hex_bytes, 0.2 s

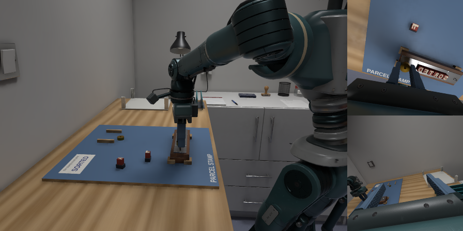R 295 45 1153, -100 7 -1, -1 4 100, 110. L 23 290 710, 0 100 0, -5 0 100, 25. Base. Camera 363, 0 29 96, 100 -1 0

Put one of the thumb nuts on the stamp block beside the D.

80080080080080080000080C80A81F800800800D0B800800800
